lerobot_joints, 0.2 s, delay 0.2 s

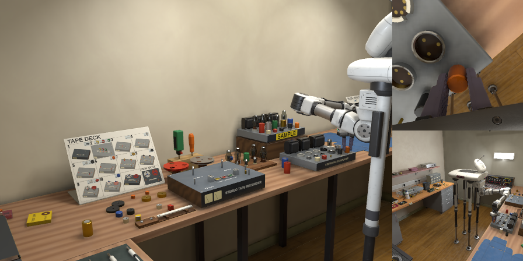R joints -8 104 97 113 -100 -79 -71, 547 -336 77, 0 0 -100, -53 -85 0, 26. Torso joints 603. Base. Camera -560 1444 610, 81 -55 -21, -57 -82 -3
{"j1.pos": -8.5, "j2.pos": 103.8, "j3.pos": 96.7, "j4.pos": 113.2, "j5.pos": -100.2, "j6.pos": -78.6, "j7.pos": -70.7, "grip.pos": 23, "t1.pos": 603.4, "forward.pos": 0.0, "left.pos": 0.0, "turn_left.pos": 0.0}

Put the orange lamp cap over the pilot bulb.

{"j1.pos": -8.6, "j2.pos": 102.6, "j3.pos": 96.1, "j4.pos": 113.2, "j5.pos": -99.3, "j6.pos": -79.6, "j7.pos": -59.4, "grip.pos": 18, "t1.pos": 603.0, "forward.pos": -0.1, "left.pos": -0.2, "turn_left.pos": 0.0}
